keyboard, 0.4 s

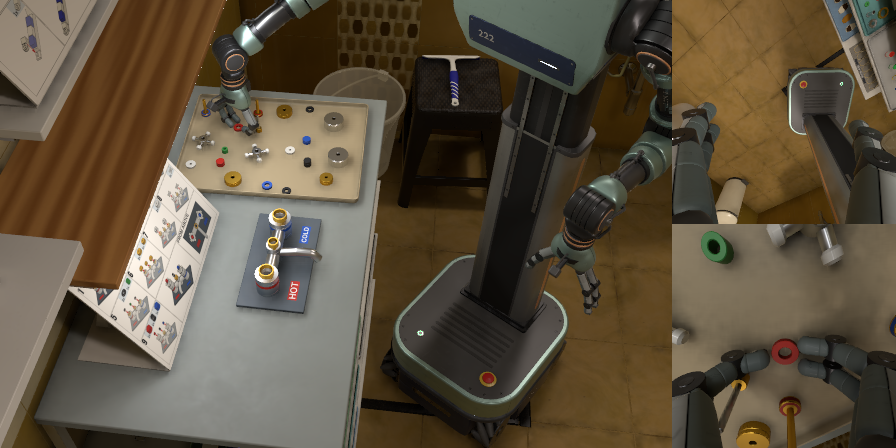R -256 1391 1509, 0 100 0, -73 0 69, 24, tips 0 -21 129, 12 20 131, -12 20 131. L 452 1322 963, -1 100 2, -72 -2 70, 126, tips 0 75 145, 12 -74 147, -12 -74 147. Base. Camera 2244, 0 76 65, 100 1 0

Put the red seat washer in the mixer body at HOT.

R> a2 r2 s2
